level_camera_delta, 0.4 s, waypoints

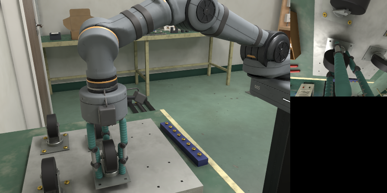R -93 372 509, 0 100 0, -96 0 27, 46. Base. Camera 1215, -1 36 93, 100 2 0

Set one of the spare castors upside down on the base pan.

R528493503500566500489 B500499500
